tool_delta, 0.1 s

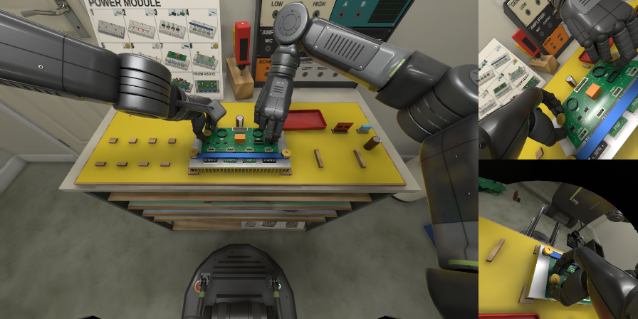R 94 332 301, 0 100 0, -30 0 -95, 28, tips 15 25 124, 24 68 126, 6 68 125, -10 40 66, -22 39 60. L -91 334 302, 0 100 1, -30 1 -95, 28, tips 15 -25 125, 24 -68 125, 7 -69 125, -10 -40 66, -21 -39 59. Base. Head 0 45. Camera 409, 0 84 54, 100 0 0

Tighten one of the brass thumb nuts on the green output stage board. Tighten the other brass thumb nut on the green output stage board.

R499499500500500451501t500501500i500500500m500501500r500500499l500500500 L500499500500500450499t500500500i500500500m500500500r500500500l500500500 B500500500
